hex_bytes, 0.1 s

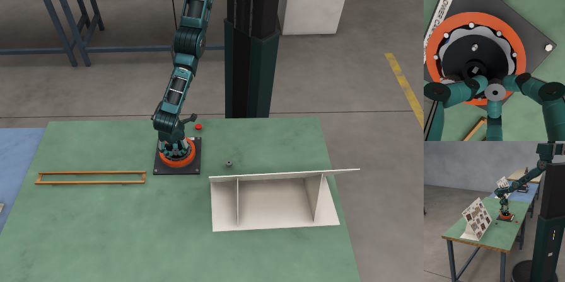R -171 982 769, 0 100 0, 6 0 -100, 21, tips 0 -18 153, 17 10 152, -16 9 153. Base. Camera 1859, -3 77 64, 100 4 0

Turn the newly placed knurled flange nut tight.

8008008007FF7F45D9D7C8007E680081480B8037ED8117FF800800800
